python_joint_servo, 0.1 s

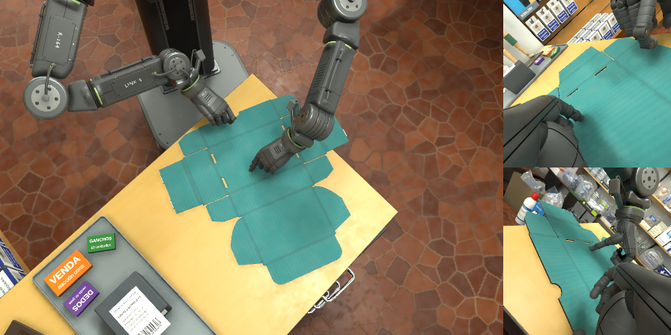R joints 60 44 -97 134 13 -69 74, 389 -42 23, 12 7 -99, 87 48 14, 25, tips 13 13 90, 13 65 91, 5 37 62, -8 34 55, -18 33 50. L joints 67 23 -80 68 101 -59 -51, 547 22 10, -7 -1 -100, -7 100 0, 63, tips 12 12 103, 13 -89 104, 5 -37 63, -8 -34 56, -18 -33 50. Torso joints 644. Base. Camera 940 -221 1184, -31 16 -94, 42 91 1
right.servo_j([1.055, 0.762, -1.690, 2.332, 0.225, -1.197, 1.285])
right.gripper.move(0.025)
right.move_thumb(0.013, 0.013, 0.090)
right.move_index(0.013, 0.065, 0.091)
right.move_middle(0.005, 0.037, 0.062)
right.move_ring(-0.008, 0.034, 0.055)
right.move_little(-0.018, 0.033, 0.050)
left.servo_j([1.164, 0.402, -1.397, 1.190, 1.762, -1.029, -0.891])
left.gripper.move(0.063)
left.move_thumb(0.012, 0.012, 0.103)
left.move_index(0.013, -0.089, 0.104)
left.move_middle(0.005, -0.037, 0.063)
left.move_ring(-0.008, -0.034, 0.056)
left.move_little(-0.018, -0.033, 0.050)
torso.move(0.644)
base.move(0.000, 0.000, 0.000)

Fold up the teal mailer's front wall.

right.servo_j([1.058, 0.762, -1.688, 2.327, 0.233, -1.191, 1.282])
right.move_middle(0.005, 0.036, 0.063)
right.move_ring(-0.008, 0.034, 0.056)
left.servo_j([1.152, 0.391, -1.399, 1.164, 1.765, -1.028, -0.909])
left.gripper.move(0.059)
left.move_thumb(0.013, 0.009, 0.104)
left.move_index(0.014, -0.089, 0.104)
left.move_middle(0.005, -0.036, 0.063)
left.move_ring(-0.009, -0.034, 0.056)
torso.move(0.643)
